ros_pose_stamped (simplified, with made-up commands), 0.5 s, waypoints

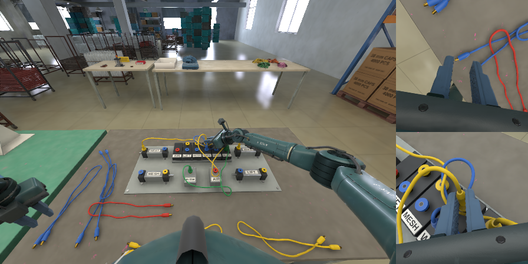R 652 -70 87, 51 63 -58, 78 -63 1, 11. L 268 450 152, 0 0 -100, 77 -64 0, 24. Base. Head -2 39. Camera 114 -2 585, 78 -2 -63, -3 -100 0
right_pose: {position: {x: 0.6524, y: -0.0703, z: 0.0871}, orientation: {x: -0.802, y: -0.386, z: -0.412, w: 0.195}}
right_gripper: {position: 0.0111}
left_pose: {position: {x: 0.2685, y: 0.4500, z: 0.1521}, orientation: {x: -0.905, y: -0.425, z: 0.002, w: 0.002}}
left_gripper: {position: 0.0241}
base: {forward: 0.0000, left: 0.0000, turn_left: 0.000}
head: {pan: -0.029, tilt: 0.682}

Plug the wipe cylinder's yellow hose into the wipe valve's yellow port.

right_pose: {position: {x: 0.6504, y: -0.0716, z: 0.0660}, orientation: {x: -0.811, y: -0.393, z: -0.391, w: 0.187}}
right_gripper: {position: 0.0000}
left_pose: {position: {x: 0.2690, y: 0.4500, z: 0.1515}, orientation: {x: -0.905, y: -0.425, z: 0.002, w: 0.002}}
base: {forward: -0.0002, left: -0.0001, turn_left: 0.000}
head: {pan: -0.028, tilt: 0.682}
